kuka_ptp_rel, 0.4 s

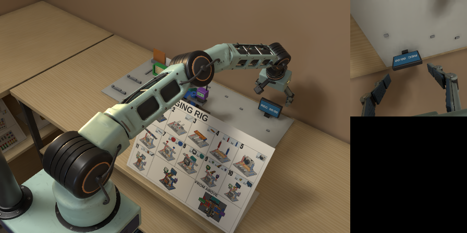R joints 0 77 -36 36 50 49 -28, 844 -132 112, 46 0 -89, 0 100 0, 106. Torso joints 420. Base. Camera -197 -388 912, 60 41 -69, 61 -79 5

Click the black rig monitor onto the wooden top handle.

PTP_REL {A1 0.49, A2 1.43, A3 -0.08, A4 -1.93, A5 -0.21, A6 0.16, A7 1.02}
